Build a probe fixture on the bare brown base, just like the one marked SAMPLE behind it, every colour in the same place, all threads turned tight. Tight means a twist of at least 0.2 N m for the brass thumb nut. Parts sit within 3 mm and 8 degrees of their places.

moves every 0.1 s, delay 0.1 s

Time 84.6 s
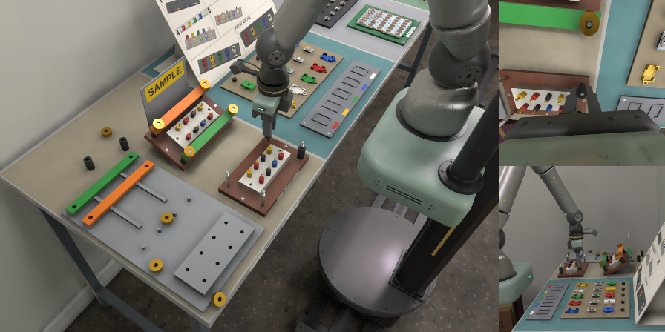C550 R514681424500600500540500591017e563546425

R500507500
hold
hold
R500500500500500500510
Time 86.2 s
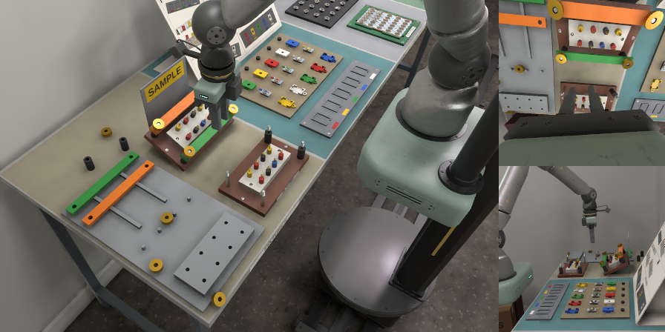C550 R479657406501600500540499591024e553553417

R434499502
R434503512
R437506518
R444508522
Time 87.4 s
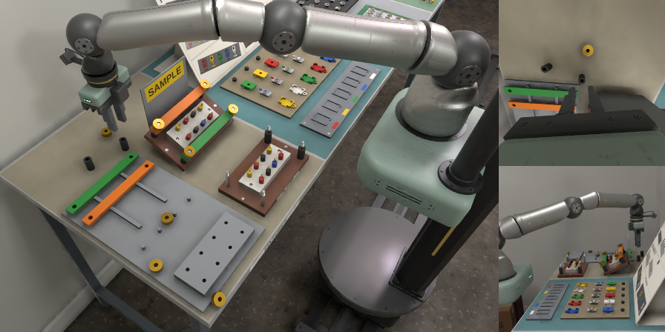C550 R426675420500600500540500592024e516611423

R499516500
hold
hold
hold
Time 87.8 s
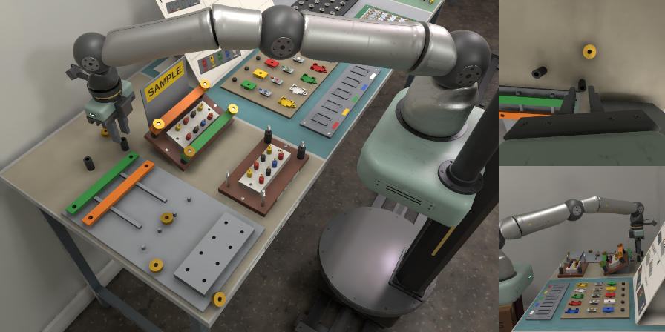C550 R426681420500600500540500592024e516612423

R500500500500500500508
hold
hold
hold
R500506500
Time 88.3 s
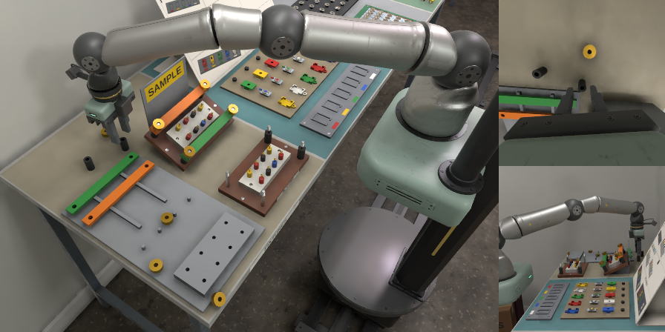C550 R426681420500600500540500592032e516612423

R500513500
R501516500
R501515500
R500509500
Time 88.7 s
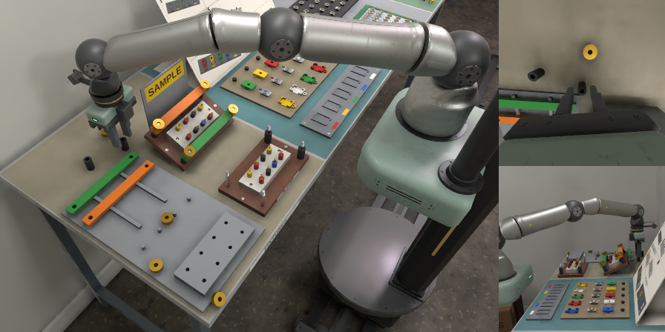C550 R426685420500600500540500592032e516614423

hold
hold
hold
R500500500500500500483
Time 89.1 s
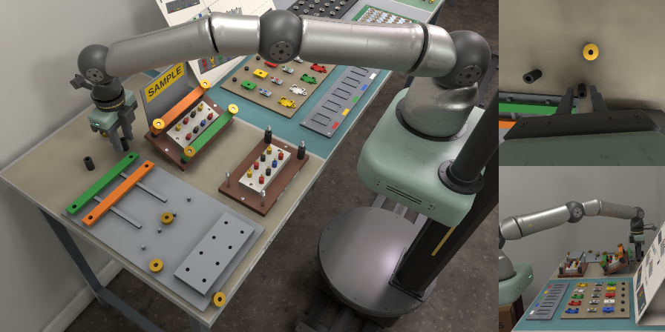C550 R426688420500600500540500592032e515615423

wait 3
R500500500500500500496
hold
hold
R500490500
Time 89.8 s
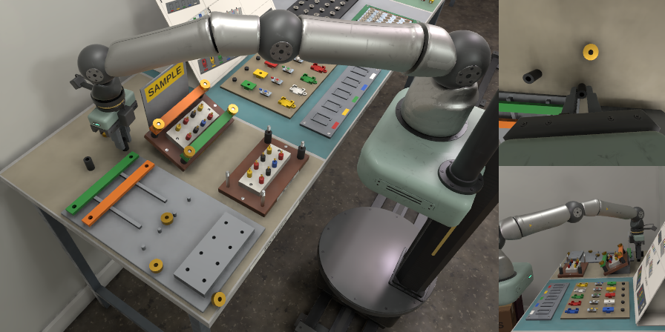C550 R426688420500600500540500592017e515615423

R500478500
R500465500
R501459499
R505464496
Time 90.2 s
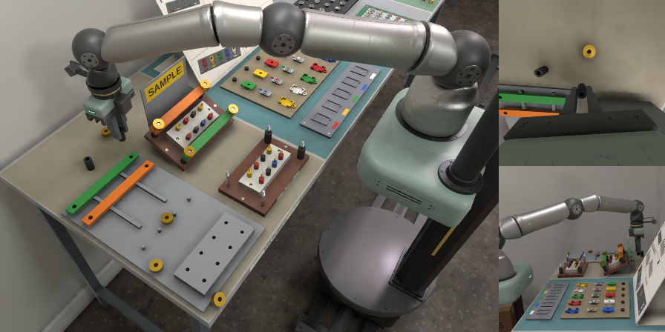C550 R426674420500600500540500592017e517609423

R510475491
R521484480
R533488471
R544491464
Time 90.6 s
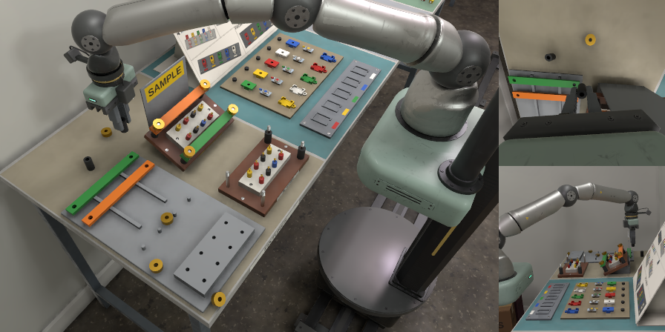C550 R435666411500600500540500592017e524589419

R550494461
R554496461
R556497463
R558498467
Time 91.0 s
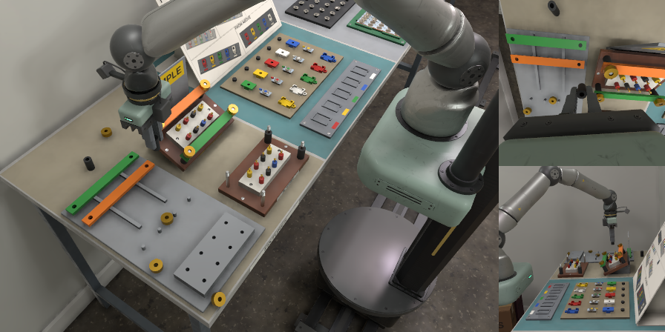C550 R458663395499600500540500592017e539567412

R560499469
R562500473
R562501477
R562502480
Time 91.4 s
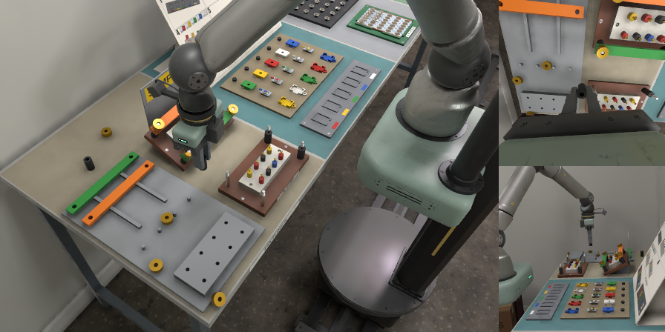C550 R481663384499600500540500592017e551556408

R561503482
R552505486
R539507490
R521512495
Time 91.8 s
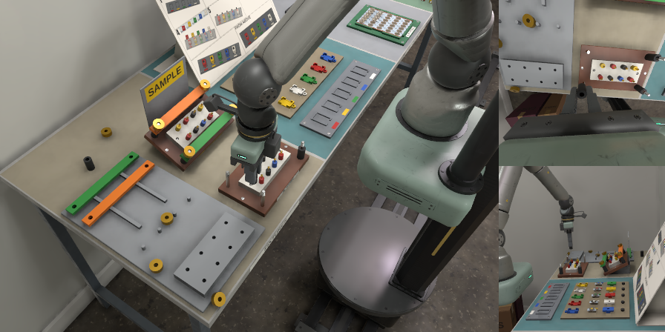C550 R507665376500600500540500591017e568546407

R508516498
R501512500
R500505500
hold
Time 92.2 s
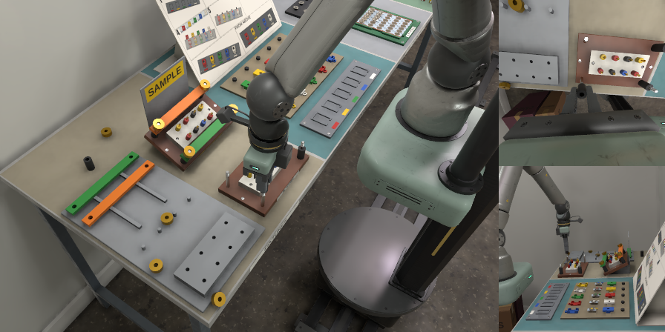C550 R510670376500600500540500591017e566548406

hold
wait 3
R500503500
R500507500
R500512500
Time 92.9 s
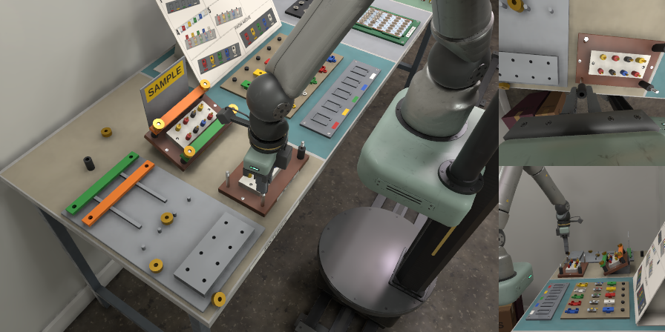C550 R509671376500600500540500591017e566548406

R499516500
R499522500
R500526500
R500522500
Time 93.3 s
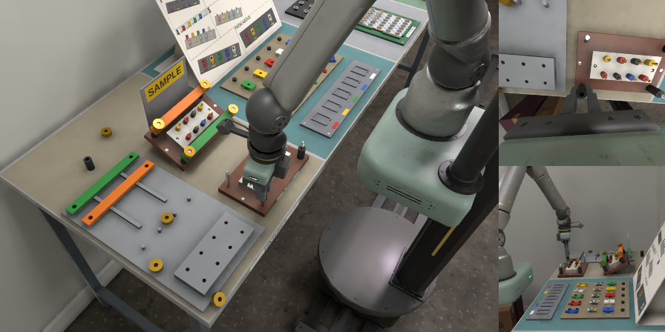C550 R509681376500600500540500591017e560552403

R500514500
R500506500
hold
hold
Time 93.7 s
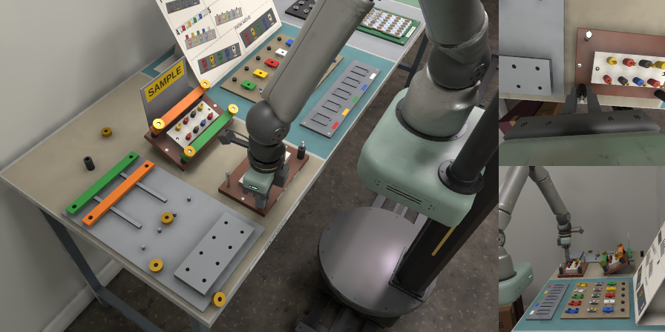C550 R509684376500600500540500591017e558554402

R500500500500499500515
R500498500
R500491500
R498484500
R488484501500499501500
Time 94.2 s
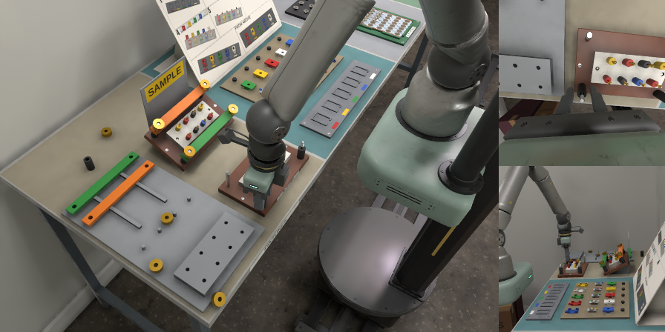C550 R509683376500600500540500592032e559553402

R475488501500498503500
R460493502501497504500
R447495503501495505500
R439497506501494505500
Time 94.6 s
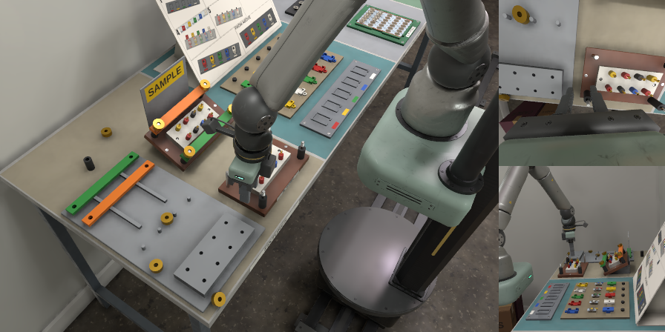C550 R499677376496600501537501593032e558553403

R436497508501494506500
R435499509501494507500
R436500511501494507500
R437501514501494507500
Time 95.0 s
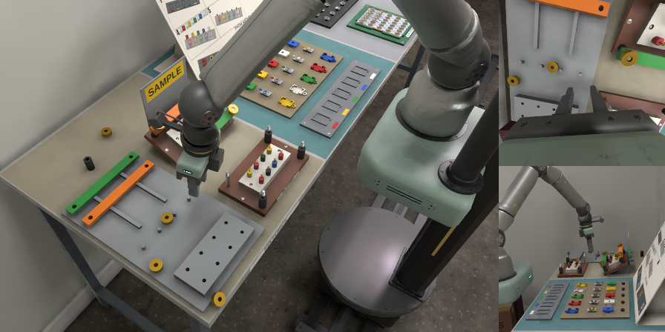C550 R471676379488599502528502596032e546563404

R437501517501494507500
R438502520501494507500
R439502523501494506500
R440503525502494506500
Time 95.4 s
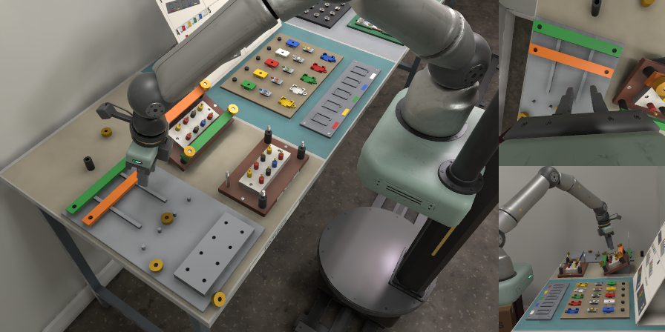C550 R444677387479598502519502598032e533576408

R441504527502494507500
R445505526502494507500
R451506524502495506500
R464507517501497504500
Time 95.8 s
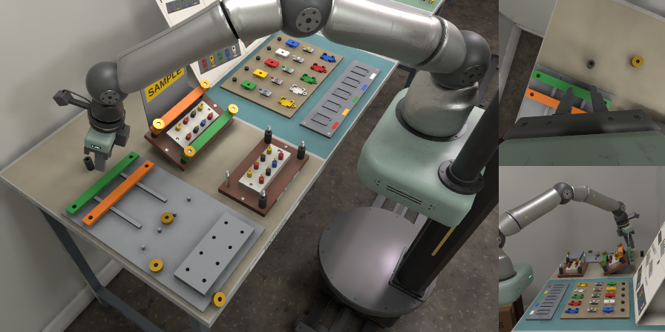C550 R416678399469595502509501600032e519603414

R477506512501498503500
R488503506
hold
hold
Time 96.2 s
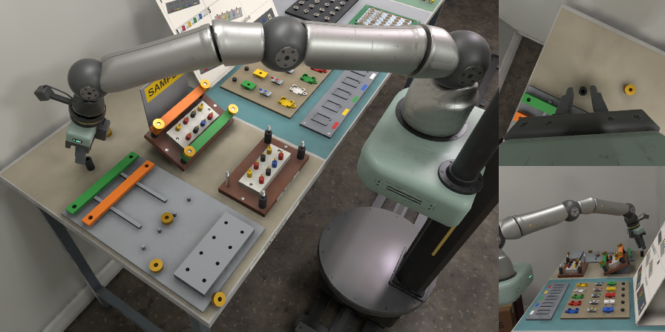C550 R407680404466594503506500600032e516614415

hold
hold
hold
hold
R501507500
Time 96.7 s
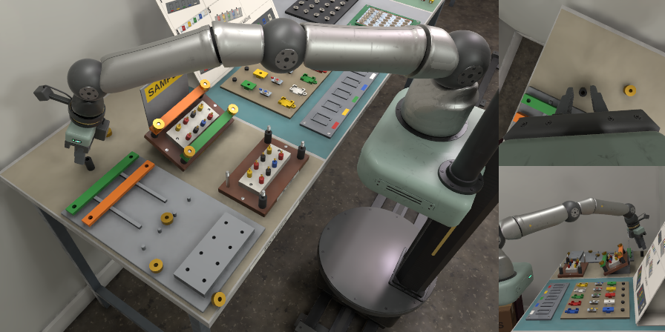C550 R407680404466594503507500600032e516615415

R501513500
R501515501
R500514501
R500509500
